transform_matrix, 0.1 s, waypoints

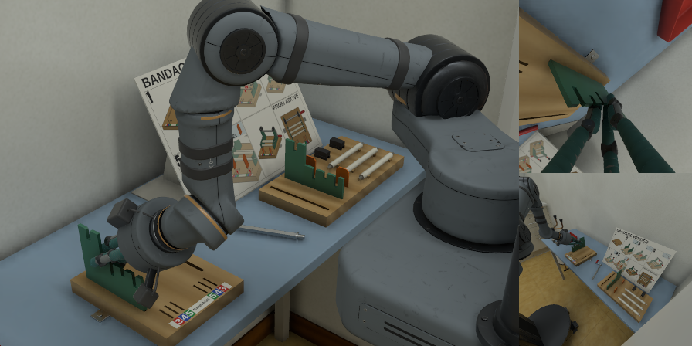R 590 153 85, 80 -1 -60, 0 100 -1, 11. Base. Camera -183 723 766, 54 -68 -49, -78 -62 0
matrix: -0.602 0.002 0.798 0.590 -0.008 1.000 -0.008 0.153 -0.798 -0.011 -0.602 0.085; gripper: 0.011
base: 0.000 0.000 0.000

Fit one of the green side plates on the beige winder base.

matrix: -0.594 0.007 0.804 0.592 0.005 1.000 -0.005 0.152 -0.804 0.001 -0.594 0.081; gripper: 0.000
